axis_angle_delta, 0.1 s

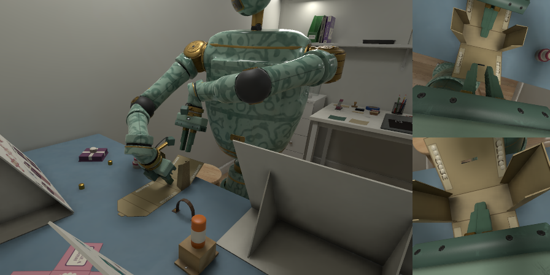R 378 -147 17, -58 4 -81, 4 100 2, 0. L 285 -145 109, 33 -2 -94, -5 -100 1, 16. Base. Camera 954 333 454, -81 -47 -34, -52 85 4

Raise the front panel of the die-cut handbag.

right position: 2.6 -0.2 1.0; rotation: -0.06 -0.99 0.14 3.6; gripper: 1.5
left position: 5.4 0.0 -0.2; rotation: -0.09 -1.00 0.00 4.1; gripper: 2.6
base: 0.0 0.0 0.0
